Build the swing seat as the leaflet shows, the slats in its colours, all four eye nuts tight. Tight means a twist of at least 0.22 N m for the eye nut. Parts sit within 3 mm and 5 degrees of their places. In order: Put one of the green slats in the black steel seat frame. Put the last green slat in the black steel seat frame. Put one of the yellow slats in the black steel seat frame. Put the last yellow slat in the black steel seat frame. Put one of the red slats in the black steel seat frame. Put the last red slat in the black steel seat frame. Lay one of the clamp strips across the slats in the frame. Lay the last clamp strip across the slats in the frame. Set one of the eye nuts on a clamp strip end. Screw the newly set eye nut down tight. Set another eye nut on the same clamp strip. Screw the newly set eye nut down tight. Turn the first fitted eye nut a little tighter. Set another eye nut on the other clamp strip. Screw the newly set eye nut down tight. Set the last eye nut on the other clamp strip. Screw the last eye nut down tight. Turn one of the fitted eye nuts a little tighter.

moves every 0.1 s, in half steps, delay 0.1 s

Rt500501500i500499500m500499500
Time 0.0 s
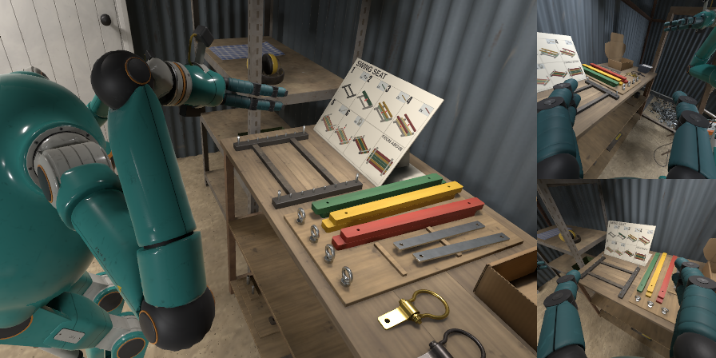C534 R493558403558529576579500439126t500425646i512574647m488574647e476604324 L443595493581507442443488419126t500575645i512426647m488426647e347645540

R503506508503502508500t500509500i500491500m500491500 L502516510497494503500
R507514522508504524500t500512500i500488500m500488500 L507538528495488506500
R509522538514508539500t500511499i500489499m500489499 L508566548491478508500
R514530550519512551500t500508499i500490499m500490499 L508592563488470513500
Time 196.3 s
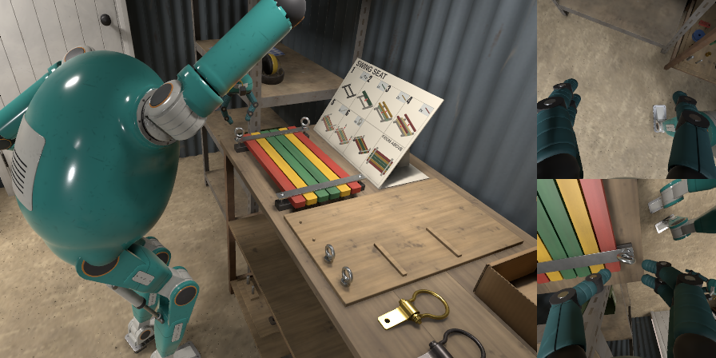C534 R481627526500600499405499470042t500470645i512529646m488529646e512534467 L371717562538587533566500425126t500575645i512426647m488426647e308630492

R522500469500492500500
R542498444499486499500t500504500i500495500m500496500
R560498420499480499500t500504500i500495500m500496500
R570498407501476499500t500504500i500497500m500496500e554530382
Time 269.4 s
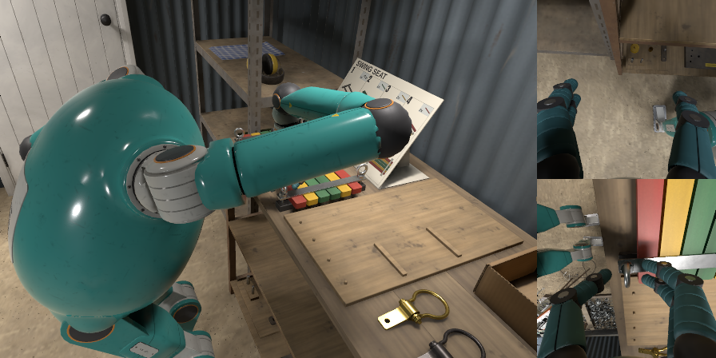C534 R515637447500600498592501540040t500471645i512528646m488528647e550565382 L432717515546587519538500407126t500575645i512426647m488426647e350630469

R500500500500504500500m500495500
Rt500504500i500495500m500495500
R500500500501504499500t500504500i500495500m500495500
R500500500501504499500i500495500m500495500
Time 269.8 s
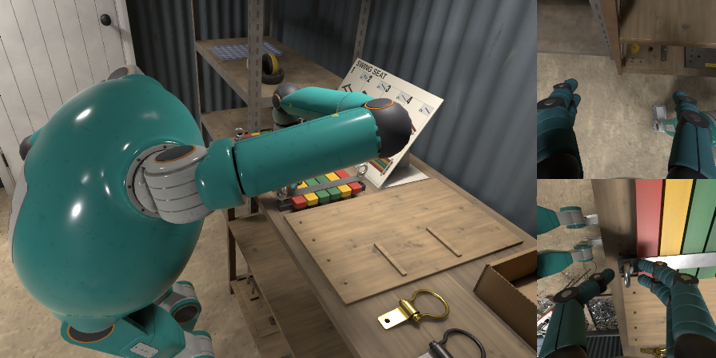C534 R515637447500600499593500538029t500476645i512522646m488522646e550565382 L432717515546587519538500407126t500575645i512426647m488426647e350630469

R500500500500506500500t500504501i500495500m500495500
R501500501500506500500i500495500m500495500
R501500501500508500500t500504500i500495500m500495500
R500500500500508500500t500505500i500495500m500495500
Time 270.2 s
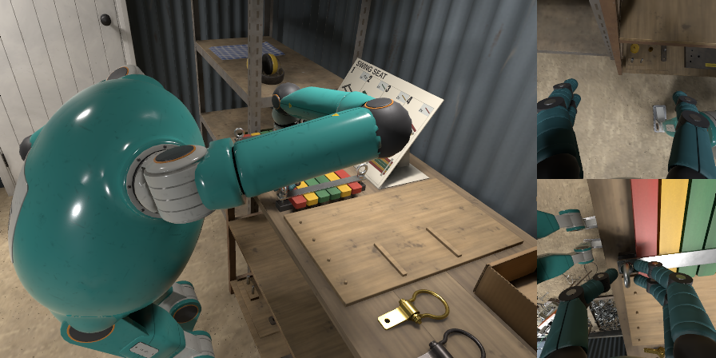C534 R515637447500600499594500533019t500480646i512517646m488516647e550564382 L432717515546587519538500407126t500575645i512426647m488426647e350630469

R500500500500508500500t500505500i500495500m500495500
R500500500500510500500t500505500i500495500m500495500
R500500500500512500500t500505500i500495500m500495500e499490499
R500500500500514500500t500505500i500495500m500495500
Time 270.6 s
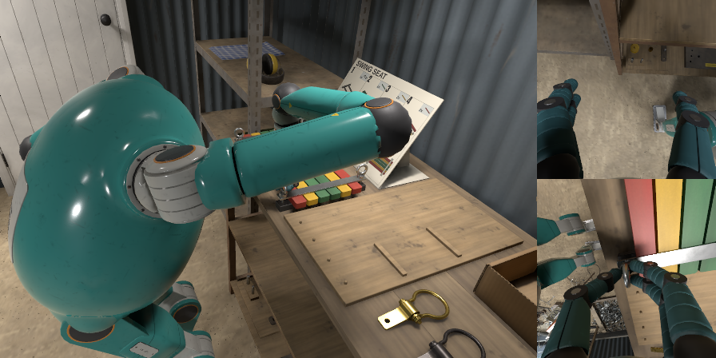C534 R515637447500600499597500526007t500487646i512511647m488511647e549564382 L432717515546587519538500407126t500575645i512426647m488426647e350630469

R500500500500520500500t500505500i500495500m500500499
R500500500500526500500t500505500i500495500m500500499
R500500500500532500500t500501500i500499500m500497499
R501500499500534500500t500513493i500491495m500485494
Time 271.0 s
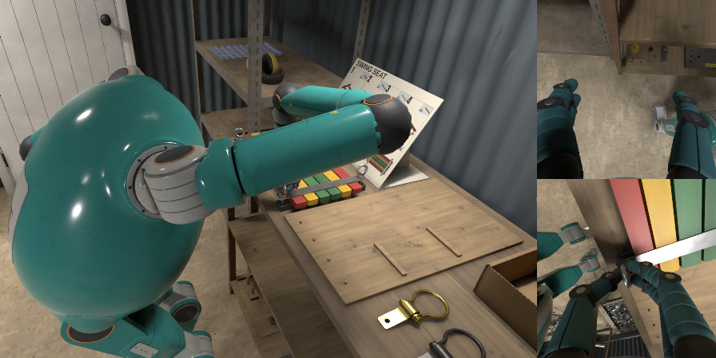C534 R515637447500600499600500508003t500490646i512507647m488513647e549563382 L432717515546587519538500407126t500575645i512426647m488426647e350630469

R501500499500536500500t500524486i500483491m500476489
R500500500500538500500t500533477i500476486m500468483
R500500500500538500500i500479487
R499498501500492500500t500530479i500482489
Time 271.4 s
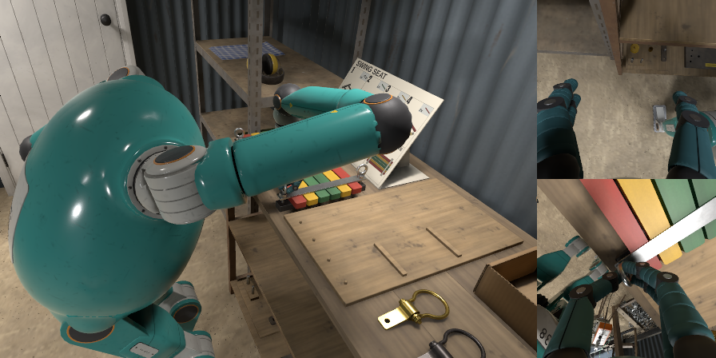C534 R515638446500600498598499481000t500492645i512501644m488515648e549563382 L432717515546587519538500407126t500575645i512426647m488426647e350630469

R500498503m500465481
hold
hold
hold
R499496504503512500500
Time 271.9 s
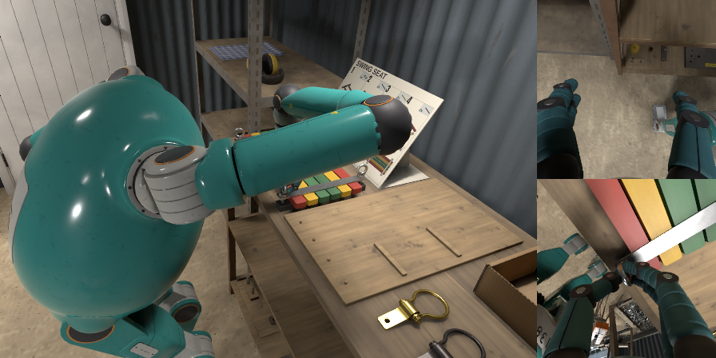C534 R515638446501600498600499491000t500493644i512502644m488513648e549563382 L432717515546587519538500407126t500575645i512426647m488426647e350630469

R498494506503520500500
R498494509503514500500
hold
hold
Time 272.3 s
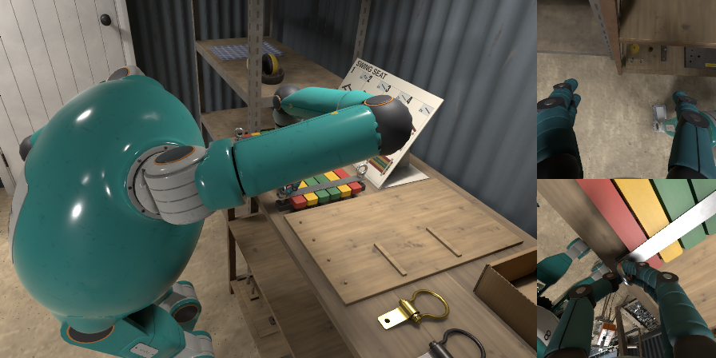C534 R515638446500600498599500483000t500492644i512501644m488515648e549563382 L432717515546587519538500407126t500575645i512426647m488426647e350630469

hold
R500500500500500500500
hold
hold
Rt500529481i500483490m500465480
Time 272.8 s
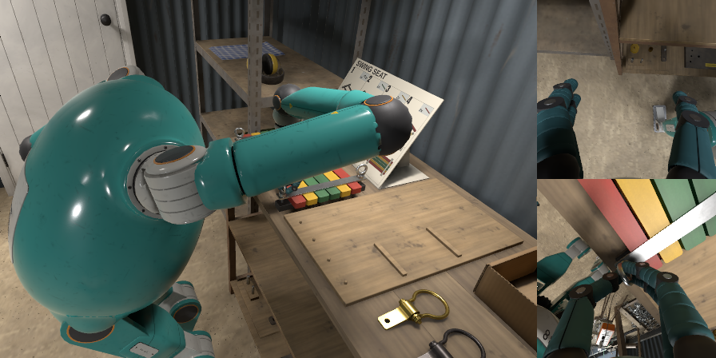C534 R515638446500600498599500485000t500493644i512501644m488514648e549563382 L432717515546587519538500407126t500575645i512426647m488426647e350630469

R500500500500500500500
hold
hold
hold
R500496503501496499500t500521488i500488494m500474488
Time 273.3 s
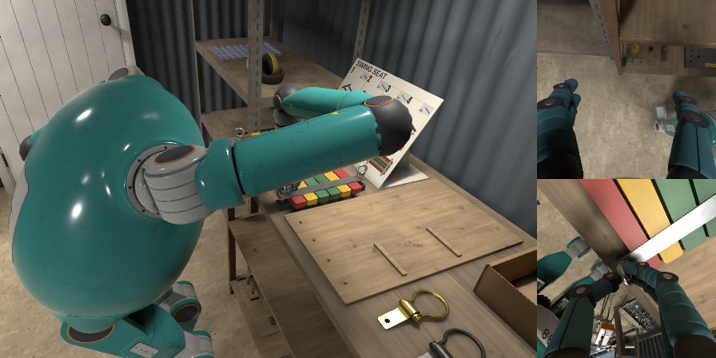C534 R515638446500600498599500486000t500493644i512501644m488514648e549563382 L432717515546587519538500407126t500575645i512426647m488426647e350630469

R500494506501486499500t500506497i500496498m500492497
R499494507501480499500t500499500i500501500m500501500
R498494506501478501500t500498500i500502500m500503500
R497494503501480501500t500497500i500503500m500504500
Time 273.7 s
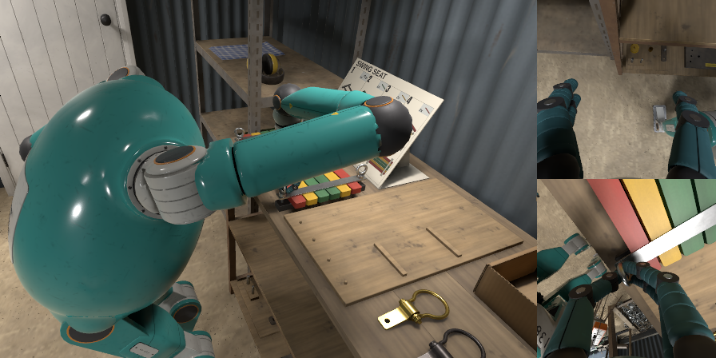C534 R515638447501600499600499497001t500491645i512504645m488515648e549564382 L432717515546587519538500407126t500575645i512426647m488426647e350630469

R499494504500486500500t500496500i500504500m500504500
R500488503500492500500t500488500i500515500m500507499
R499480501t500487500i500516501m500505499
R499468499t500491500i500511501m500502499
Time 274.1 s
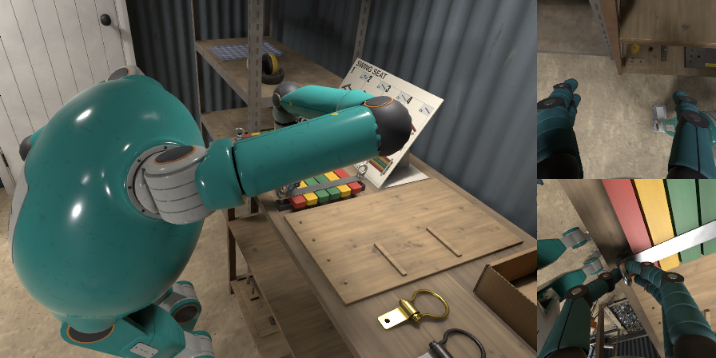C534 R515635447500600499600500507018t500482645i512513645m488520648e549563382 L432717515546587519538500407126t500575645i512426647m488426647e349630469

R501458499t500498500
R505442494501500499500
R513436485504500496500e491460468
R537442461509500487500
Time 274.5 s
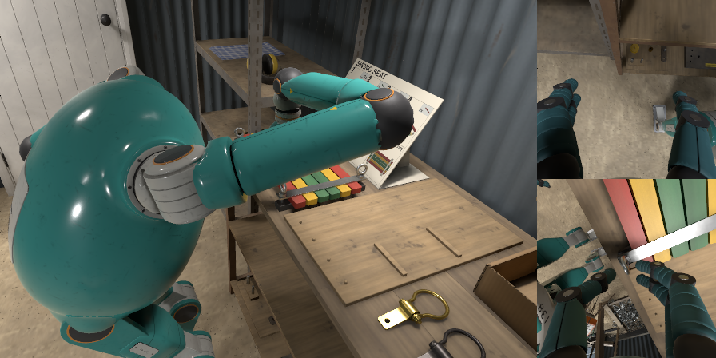C534 R516625446501600500600499507027t500477645i512520646m488521647e548556377 L432717515546587519538500407126t500575645i512426647m488426647e350630469

R561456437514500481500
R573462423516500479500
R573464423516500476500
R571466426516500476500e470494380
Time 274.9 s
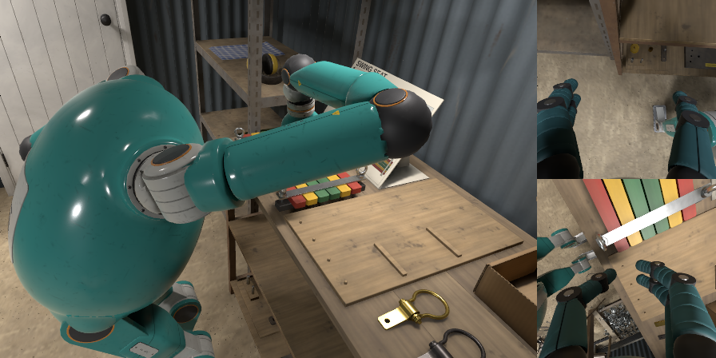C534 R529615433515598511599484506026t500477645i512521646m488521647e546554352 L432717515546587519538500407126t500575645i512426647m488426647e349630469

R565468432513500479500
R552474445510500482500
R536484462508502488500
R519492482
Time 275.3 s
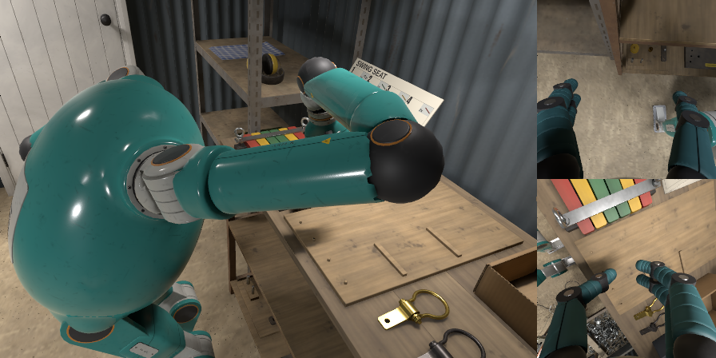C534 R542609420529593521595470503026t500477645i512521646m488521647e539554333 L432717515546587519538500407126t500575645i512426647m488426647e349630469

R507496495500500497500
hold
hold
hold
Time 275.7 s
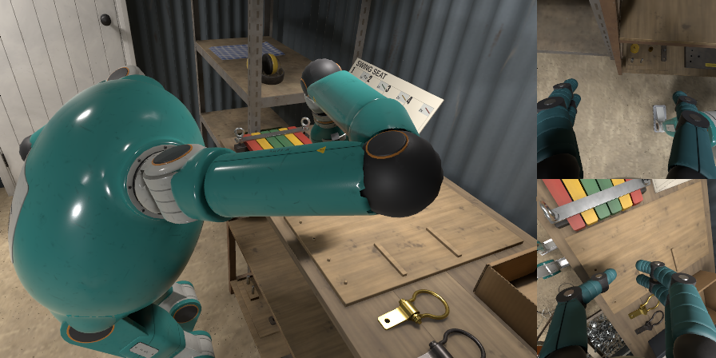C534 R544608419530593522595468503026t500477645i512521646m488521647e539554332 L432717515546587519538500407126t500575645i512426647m488426647e350630469

hold
hold
hold
hold
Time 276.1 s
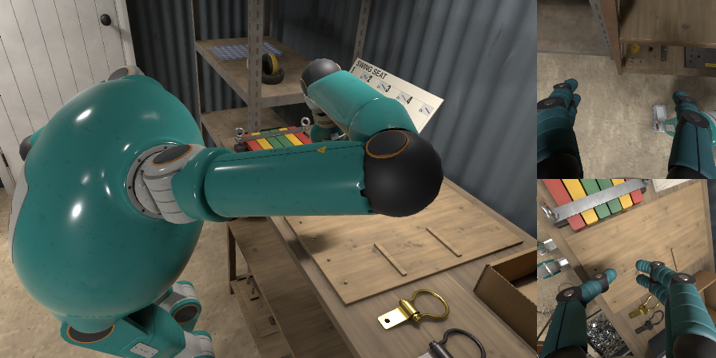C534 R544608419530593522595468503026t500477645i512521646m488521647e539554332 L432717515546587519538500407126t500575645i512426647m488426647e350630469

hold
hold
hold
hold
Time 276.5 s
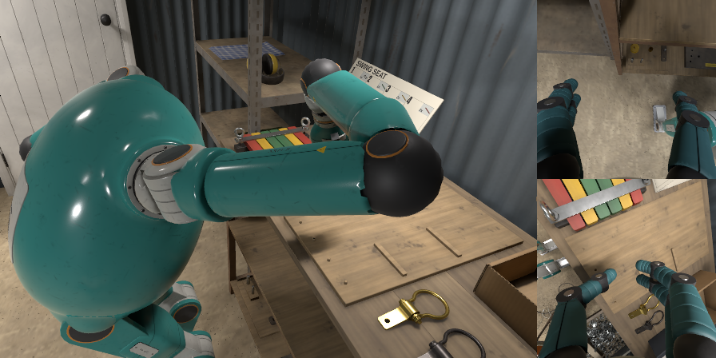C534 R544608419530593522595468503026t500477645i512521646m488521647e539554332 L432717515546587519538500407126t500575645i512426647m488426647e350630469

done
